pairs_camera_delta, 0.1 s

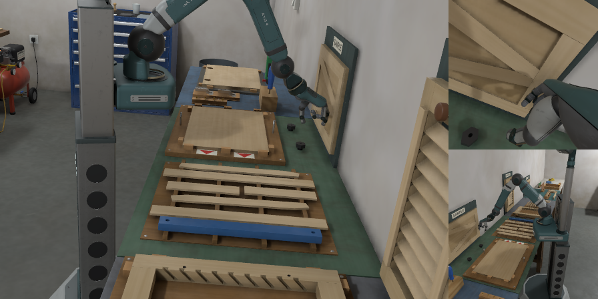R 308 -97 1715, 3 80 60, 97 12 -20, 34, tips 15 13 124, 16 81 125, 6 44 74. Base. Camera 643, 8 -92 -37

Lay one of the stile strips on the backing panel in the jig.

position x=-4 y=+21 z=-53 rotation rx=+0.0 ry=+5.5 rz=+2.4 grip=-1 thumb thumb_x=+0 thumb_y=+0 thumb_z=+0 index index_x=+0 index_y=+0 index_z=+0 middle middle_x=+0 middle_y=+0 middle_z=+0
